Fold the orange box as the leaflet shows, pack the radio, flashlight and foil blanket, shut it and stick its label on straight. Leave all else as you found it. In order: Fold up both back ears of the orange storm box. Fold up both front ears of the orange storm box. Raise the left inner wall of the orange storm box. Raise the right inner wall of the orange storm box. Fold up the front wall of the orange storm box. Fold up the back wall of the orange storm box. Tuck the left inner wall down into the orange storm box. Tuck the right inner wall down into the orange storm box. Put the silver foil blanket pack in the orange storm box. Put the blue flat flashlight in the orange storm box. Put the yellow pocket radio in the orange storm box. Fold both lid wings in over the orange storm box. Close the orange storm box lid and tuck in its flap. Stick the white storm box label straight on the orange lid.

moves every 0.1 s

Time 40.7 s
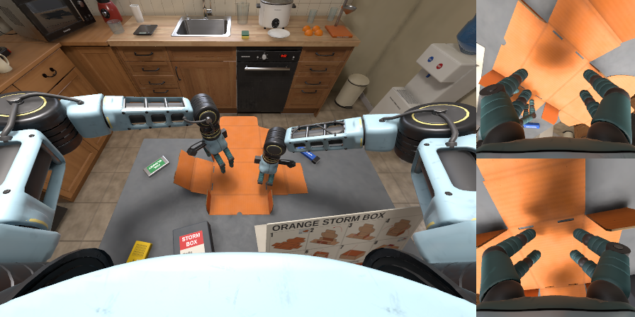C557 R526648325497600499484499401053t519464628i519533627m481531625r481468626e591554298 L482624330509600496438509578081t519548631i519451631m481452631r481549631e414550300 E500557

R549499501493546506500t500505492i500499496m500502498r500499497 L538546499505546504500
R550500504493547506500t500501499i500496498m500496498r500505498 L530551499505541504500
R550500506494547506500t500499500i500500499m500500499r500500499 L523554499504534503500
R551502506494547505500t500504497i500494496m500493495r500507496 L514557498504522502500
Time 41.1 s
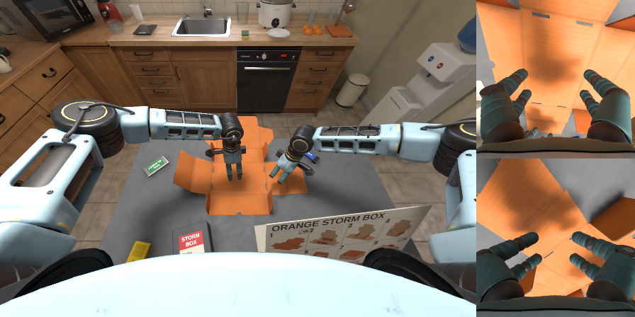C557 R545647325487599495431488428042t519470616i519528616m481528616r481472616e604554288 L495642330501600498489502599082t519549631i519451631m481452631r481549631e429558303 E500557

R552505508494547505500t500507495i500490494m500490494r500509494e526503472 L507556499
R552510509494547506500t500501497i500500497m500500497r500500497e522503474 L501546499
R550516510494546506500t500501499i500499498m500499499r500501498e516506479 L498533499
R542527508496537504500t500497500i500505500m500505501r500495500e507511489 L497524499
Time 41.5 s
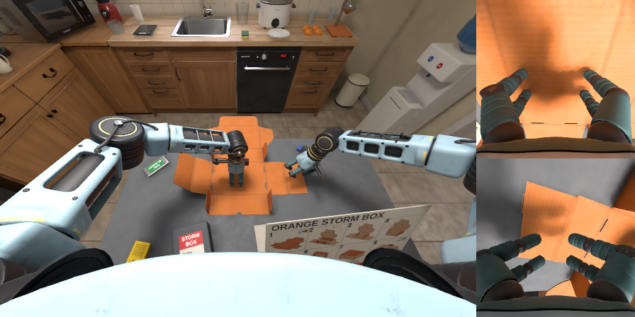C557 R562650329478598497405478476035t519474612i519525612m481524611r481476612e612555279 L497658330500600500499500600082t519549631i519451631m481452631r481549631e435567303 E500557

R531535505497525502500 L498519499
R518529502499513501500m500503500
R508517501500506500500m500502500 L498512499
hold
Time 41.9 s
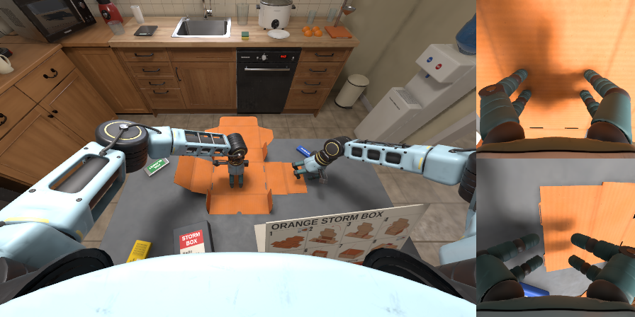C557 R570660331475597500403475498039t519472612i519527612m481527612r481473612e612560279 L497660331500600500499500600082t519549631i519451631m481451631r481549631e436569303 E500557

L498512499m500500501r500500501
Li500501501r500500501
Lt500500501
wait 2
R499500502
